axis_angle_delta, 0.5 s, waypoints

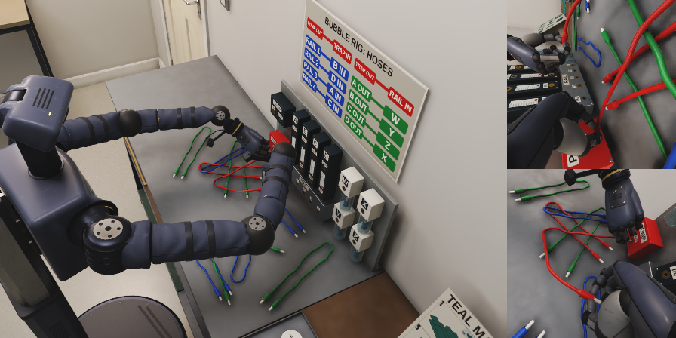R 603 -162 66, -28 -12 -95, 57 78 -26, 0, tips 18 36 106, 19 56 107, 7 45 63, -10 43 56, -22 42 51. L 743 -18 49, 70 -20 -68, 28 96 0, 0, tips 18 -37 124, 16 -57 125, 7 -45 63, -10 -43 56, -22 -41 51. Base. Camera -78 -871 1157, 47 53 -71, 75 -66 0

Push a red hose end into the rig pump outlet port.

right position: 0.1 0.0 -0.1; rotation: 0.28 0.87 0.42 0.1; thumb: 0.2 1.5 -0.8; index: 0.3 -1.4 -0.9; middle: 0.0 0.0 0.0; ring: 0.0 -0.1 0.0; little: 0.0 0.0 0.0
left position: -0.7 0.3 0.0; rotation: 0.16 -0.89 0.43 0.2; thumb: -0.1 -1.1 -0.4; index: 0.2 1.1 -0.4; middle: 0.0 0.0 -0.1; ring: 0.0 0.0 0.0; little: 0.0 -0.1 -0.1
base: 0.0 0.0 0.0
